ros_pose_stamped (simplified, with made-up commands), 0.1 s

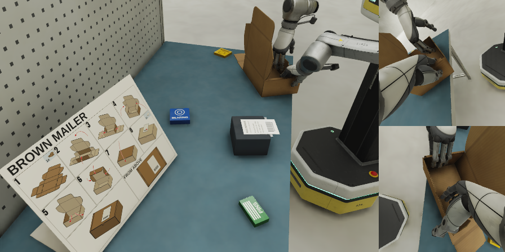R 493 -45 925, -40 -24 -88, 75 46 -47, 86, tips 10 0 134, 24 102 136, 6 102 135, -11 100 131. L 562 156 891, 0 0 -100, 13 99 0, 4, tips 26 -85 118, 30 -106 132, 6 -104 141, -18 -102 134. Base. Camera 1214 1033 1540, -19 -75 -63, -97 24 0
right_pose: {position: {x: 0.4930, y: -0.0445, z: 0.9254}, orientation: {x: -0.473, y: -0.847, z: 0.212, w: 0.120}}
right_gripper: {position: 0.0858}
right_thumb: {thumb_x: 0.0103, thumb_y: -0.0001, thumb_z: 0.1340}
right_index: {index_x: 0.0244, index_y: 0.1018, index_z: 0.1359}
right_middle: {middle_x: 0.0061, middle_y: 0.1020, middle_z: 0.1353}
right_ring: {ring_x: -0.0115, ring_y: 0.1000, ring_z: 0.1314}
left_pose: {position: {x: 0.5621, y: 0.1559, z: 0.8907}, orientation: {x: -0.063, y: -0.998, z: 0.002, w: 0.000}}
left_gripper: {position: 0.0036}
left_thumb: {thumb_x: 0.0257, thumb_y: -0.0850, thumb_z: 0.1177}
left_index: {index_x: 0.0296, index_y: -0.1058, index_z: 0.1319}
left_middle: {middle_x: 0.0057, middle_y: -0.1039, middle_z: 0.1409}
left_ring: {ring_x: -0.0180, ring_y: -0.1020, ring_z: 0.1342}
base: {forward: 0.0000, left: 0.0000, turn_left: 0.000}

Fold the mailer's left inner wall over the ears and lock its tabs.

right_pose: {position: {x: 0.4974, y: -0.0424, z: 0.8956}, orientation: {x: -0.471, y: -0.841, z: 0.233, w: 0.130}}
right_gripper: {position: 0.0794}
right_thumb: {thumb_x: 0.0112, thumb_y: 0.0036, thumb_z: 0.1340}
right_index: {index_x: 0.0244, index_y: 0.0988, index_z: 0.1359}
right_middle: {middle_x: 0.0061, middle_y: 0.0970, middle_z: 0.1353}
right_ring: {ring_x: -0.0115, ring_y: 0.0957, ring_z: 0.1314}
left_pose: {position: {x: 0.5627, y: 0.1590, z: 0.8821}, orientation: {x: -0.056, y: -0.998, z: -0.013, w: 0.001}}
left_gripper: {position: 0.0000}
left_thumb: {thumb_x: 0.0277, thumb_y: -0.0939, thumb_z: 0.1098}
left_index: {index_x: 0.0283, index_y: -0.0965, index_z: 0.1334}
left_middle: {middle_x: 0.0059, middle_y: -0.0950, middle_z: 0.1410}
left_ring: {ring_x: -0.0169, ring_y: -0.0937, ring_z: 0.1350}
